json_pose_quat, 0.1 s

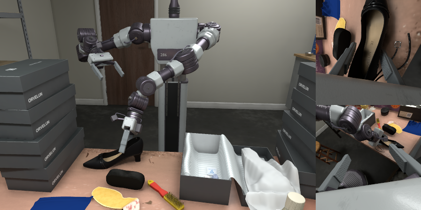R 403 -288 1061, 57 60 -56, 74 -67 2, 104. L 641 -191 795, 60 -19 -78, -79 4 -62, 59. Camera 1405 10 1298, -93 -7 -35, -8 100 0
{"right": {"position": [0.403, -0.288, 1.061], "rotation": [0.181, -0.807, -0.361, -0.432], "gripper": 0.104}, "left": {"position": [0.641, -0.191, 0.795], "rotation": [0.168, -0.630, 0.702, -0.288], "gripper": 0.059}}

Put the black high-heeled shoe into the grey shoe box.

{"right": {"rotation": [0.180, -0.807, -0.361, -0.432]}, "left": {"position": [0.641, -0.191, 0.800], "rotation": [0.169, -0.629, 0.701, -0.289], "gripper": 0.051}}
